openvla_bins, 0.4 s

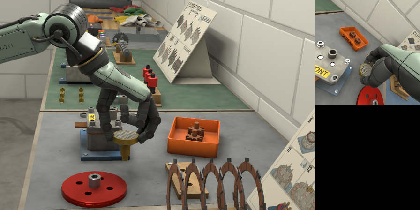R -68 61 987, -5 95 31, 99 0 17, 47, tips 19 23 148, 31 88 150, 8 89 150, -13 49 74. Camera 452, 5 -95 -31

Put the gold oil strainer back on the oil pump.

124 67 131 128 128 128 72 128 128 128 128 128 128 128 128 128 128 129 125
